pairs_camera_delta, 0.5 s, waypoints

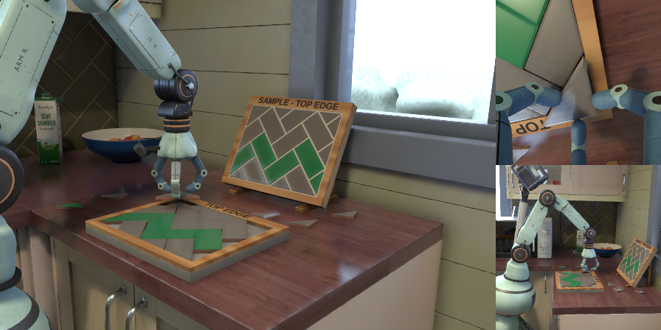R -161 69 1095, -1 98 22, -5 -22 97, 36, tips 0 -29 133, 21 13 133, -21 13 132. Base. Camera 359, 1 -98 -22

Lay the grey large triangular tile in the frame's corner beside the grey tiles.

position x=-1 y=+12 z=+4 rotation rx=+2.2 ry=+0.1 rz=-0.3 grip=-15 thumb thumb_x=+0 thumb_y=+5 thumb_z=-3 index index_x=-3 index_y=-4 index_z=-2 middle middle_x=+3 middle_y=-4 middle_z=-2 | base forward=+0 left=+0 turn_left=+0.0
